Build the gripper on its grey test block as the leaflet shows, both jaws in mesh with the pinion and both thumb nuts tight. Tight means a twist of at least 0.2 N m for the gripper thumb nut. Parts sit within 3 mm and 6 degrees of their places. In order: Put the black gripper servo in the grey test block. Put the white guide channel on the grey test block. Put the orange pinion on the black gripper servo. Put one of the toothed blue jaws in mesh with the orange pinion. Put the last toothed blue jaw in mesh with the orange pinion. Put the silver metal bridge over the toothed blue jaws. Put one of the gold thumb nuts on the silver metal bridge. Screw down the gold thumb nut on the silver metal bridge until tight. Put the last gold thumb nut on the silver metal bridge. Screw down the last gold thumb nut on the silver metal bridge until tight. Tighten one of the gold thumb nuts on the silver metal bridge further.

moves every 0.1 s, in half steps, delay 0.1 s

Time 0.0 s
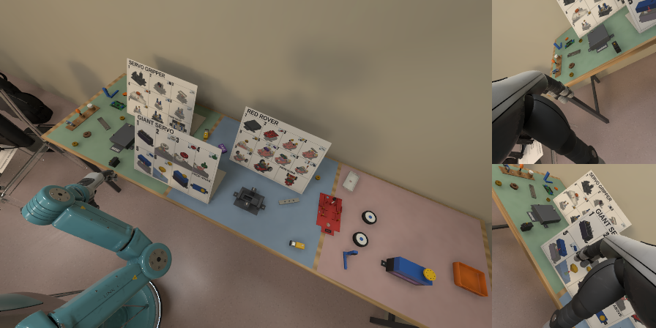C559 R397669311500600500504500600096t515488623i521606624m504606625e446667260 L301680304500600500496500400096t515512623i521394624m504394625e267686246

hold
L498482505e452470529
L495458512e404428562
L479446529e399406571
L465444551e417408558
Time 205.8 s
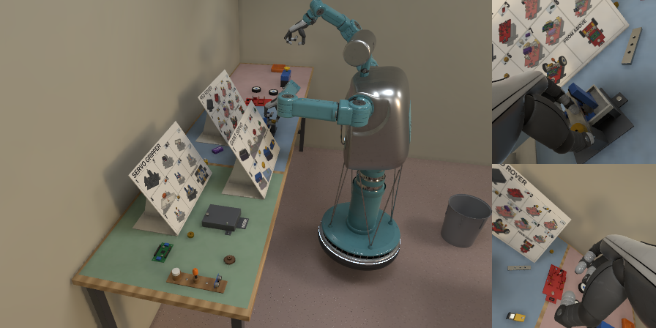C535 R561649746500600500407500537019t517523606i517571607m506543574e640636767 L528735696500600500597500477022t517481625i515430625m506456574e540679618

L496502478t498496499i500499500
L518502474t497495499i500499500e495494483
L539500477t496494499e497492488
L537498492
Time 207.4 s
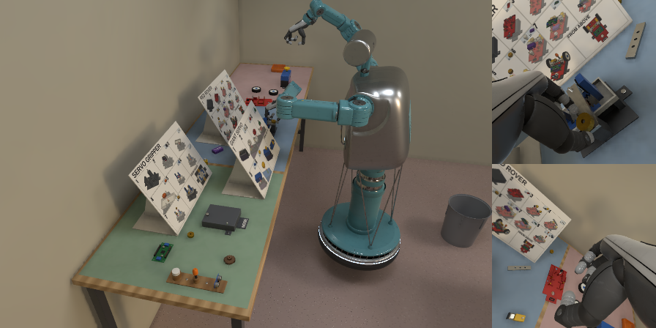C535 R561649746500600500407500537019t517523606i517571607m506543574e640636767 L531735692500600500597500477020t516478625i515429625m506456574e539679615

L518500512t499500500
L510502520t501501500
L505500524i500505500
L482500524t501501500i501506500
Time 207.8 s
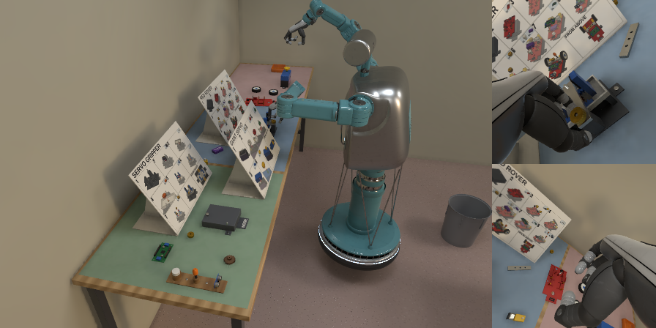C535 R561649746500600500407500537019t517523606i517571607m506543574e640636767 L534735694500600500597500478021t514477625i515424626m506456574e540678617

L460500521i501507500
L464500504i500503500
L483500490i500500499
L491500482
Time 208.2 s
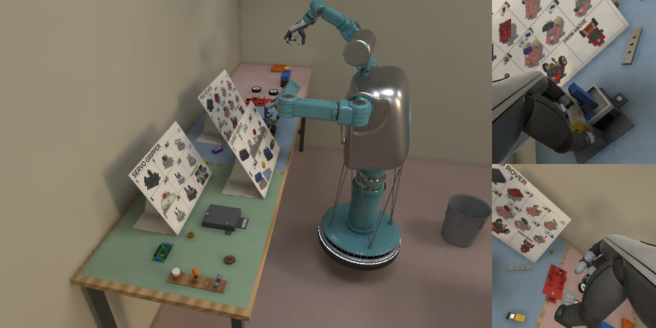C535 R561649746500600500407500537019t517523606i517571607m506543574e640636767 L529735697500600500597500477022t517480625i515430626m506457574e541679619

L496502478t497496499i500498500
L518502474t496495499e495492483
L539502475t496494499
L537500492
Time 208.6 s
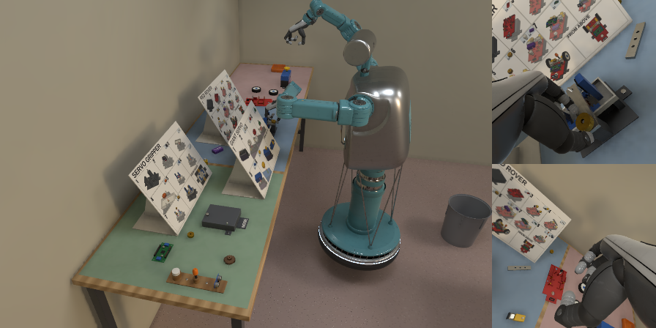C535 R561649746500600500407500537019t517523606i517571607m506543574e640636767 L531735692500600500597500477020t515478624i515428626m506456574e539678615

L520500511t500499500
L510500520t501501500i500503499
L505500524i501506499
L482500524i501507499
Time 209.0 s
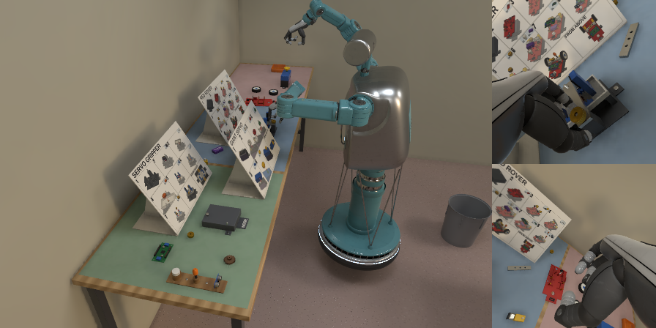C535 R561649746500600500407500537019t517523606i517571607m506543574e640636767 L534735694500600500597500478021t515477624i515424626m506456574e540678618

L460500521i501508499
L462500506i500503500
L483500492i500499500
L493500490
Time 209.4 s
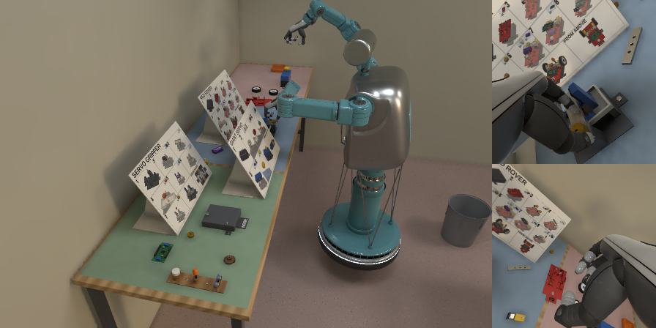C535 R561649746500600500407500537019t517523606i517571607m506543574e641636767 L529735697500600500597500477022t516481625i516431625m506457574e541679619

hold
Lt496495499
hold
L496500495t495494499
L495500489t494493499
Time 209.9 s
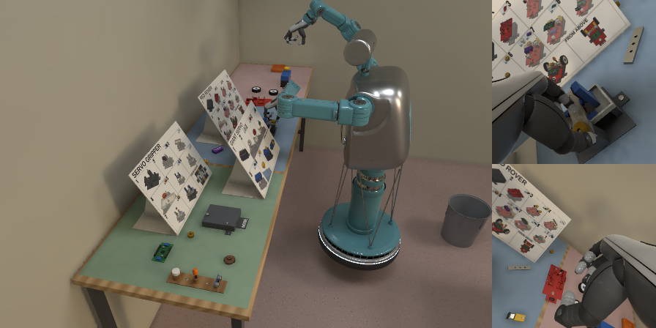C535 R561649746500600500407500537019t517523606i517571607m506543574e641636767 L528735696500600500597500477023t518481625i516429625m506456574e540679618

L497500480
L516500475t494492499e493492483
L537500475t496492499
L536500494t500497500
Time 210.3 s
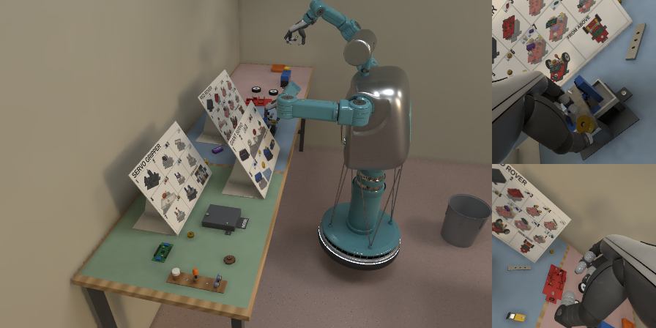C535 R561649746500600500407500537019t517523606i517571607m506543574e640636767 L530735693500600500597500477019t513477624i516429625m506456574e539678615

L520500511t503502500
L510500520t503504501
L505500524i500505500
L482500526i500507500
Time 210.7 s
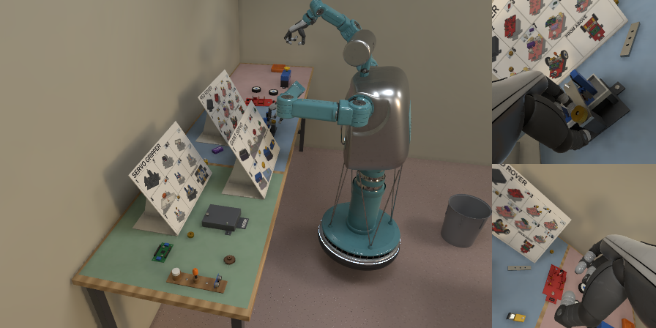C535 R561649746500600500407500537019t517523606i517571607m506543574e640636767 L534735693500600500597500478020t514476624i515424625m506456574e540678617

L460500521
L462500504i500503500
L483502490i500499500
L491500482
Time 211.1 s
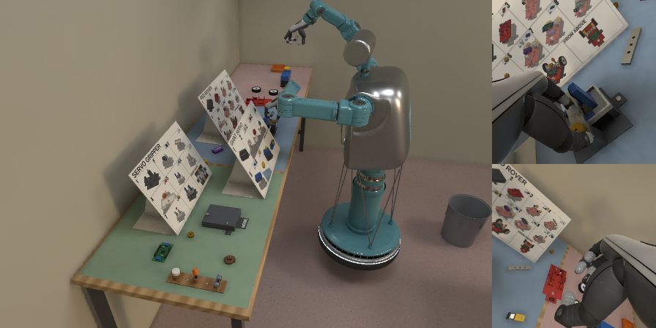C535 R561649746500600500407500537019t517523606i517571607m506543574e640636767 L529735697500600500597500477022t515480625i515430625m506457574e541679619

L496502478t498496499
L518502474t497494499e495492483
L539502475t496494499
L537498492t498497499
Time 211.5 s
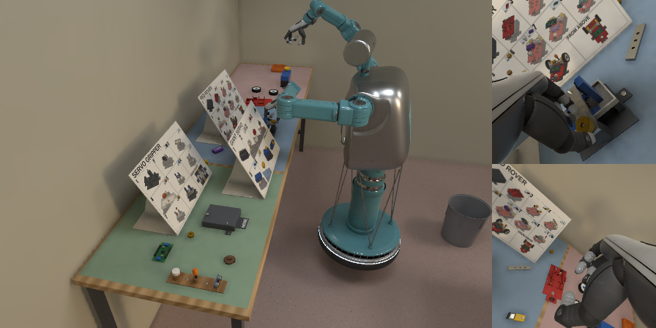C535 R561649746500600500407500537019t517523606i517571607m506543574e640636767 L530735693500600500597500477021t516479625i515429626m506456574e539678615

L520500511t500501500
L510502520t501501500
L505500524i501505499
L482500524i501507499
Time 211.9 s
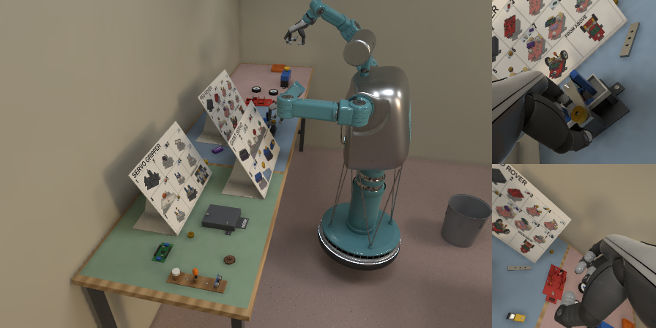C535 R561649746500600500407500537019t517523606i517571607m506543574e640636767 L534735693500600500597500478022t515477624i514424626m506456574e540678617

L460500521i501508499
L462500506i500503500
L483500490i500499500
L491500482
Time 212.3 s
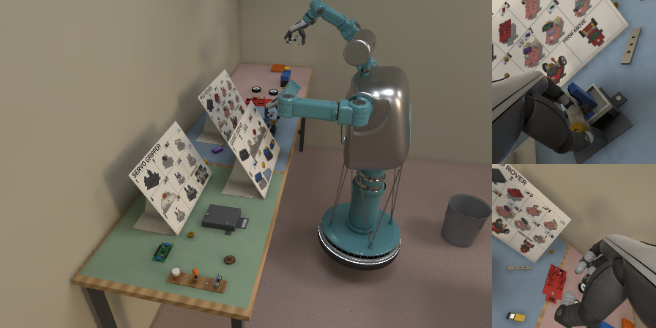C535 R561649746500600500407500537019t517523606i517571607m506543574e641636767 L529735697500600500597500477022t517481625i515430625m506457574e540679618

L496500478
L518502474t496495499e495492483
L539500475t495494499
L537500492t498497500
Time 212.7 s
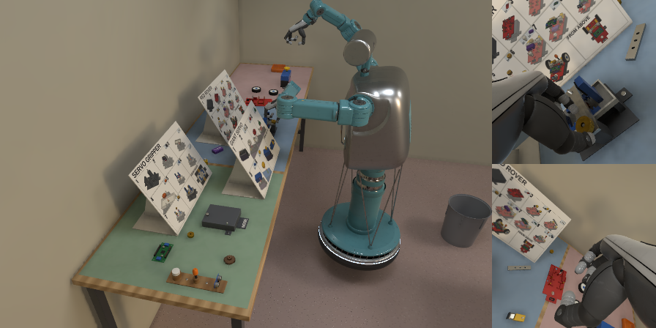C535 R561649746500600500407500537019t517523606i517571607m506543574e641636767 L530735693500600500597500477021t516479624i515429625m506456574e540678615

L518500512t500500501
L508502521t501501500i500503500
L505500524t501501500i501505500
L484500523i501506500
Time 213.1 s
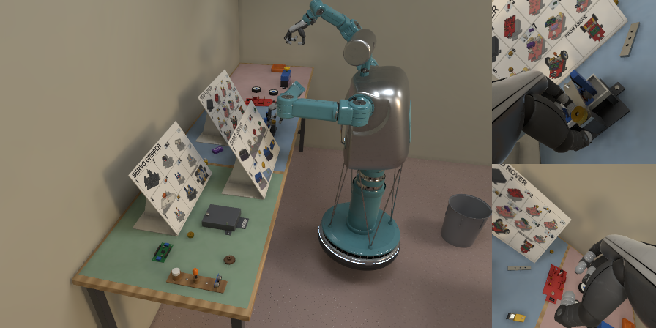C535 R561649746500600500407500537019t517523606i517571607m506543574e640636767 L534735693500600500597500478022t514477625i514424625m506456574e540678617

L460500521i501507500
L462500506i500503500
L483500490i500500499
L491500482i500499500
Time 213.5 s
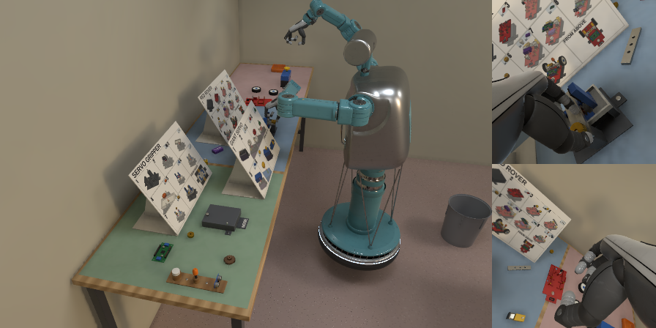C535 R561649746500600500407500537019t517523606i517571607m506543574e641636767 L529735697500600500597500477022t515480625i515430626m506457574e541679619

L496500478t498496500
L518500474t497495499
L539500475t496494499e494494487
L535500492e501494502
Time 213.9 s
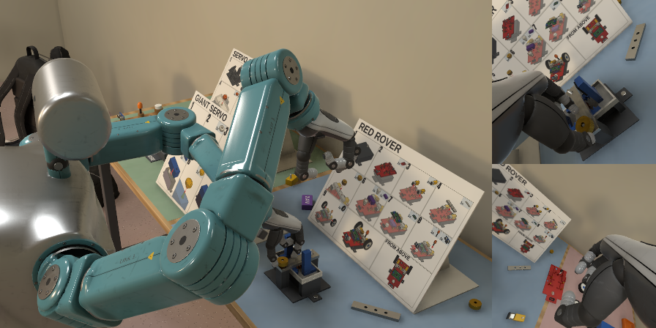C528 R533623469500600500593500537019t517523606i517571607m506543574e490610399 L519709529500600500414500449021t516479625i515429626m506456574e458653579

L495500479t499500500e508496486
L507500479t501501500
L513502480
L531500494i501506499
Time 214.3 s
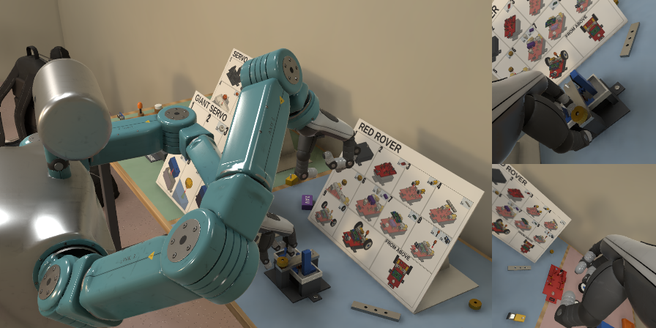C528 R533623469500600500593500537019t517523606i517571607m506543574e490610399 L516709526500600500414500449021t515477624i514424626m506456574e459652576

L544500512i500507498
L529500522i500502499
L506500519
L498500512t499498500i500498501
